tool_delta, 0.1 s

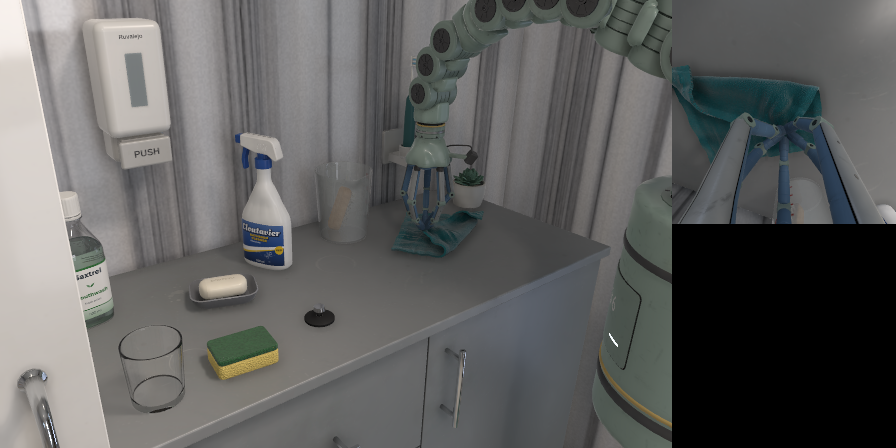R 196 486 1156, 1 100 0, -99 1 -17, 2, tips 0 -4 189, 6 -2 192, 6 8 192, -5 7 192, -5 -2 191. Camera 535, 0 39 92, 100 0 0

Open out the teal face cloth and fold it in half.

R511506499500500482568t500533479i448517462m466454461r532456462l550516463
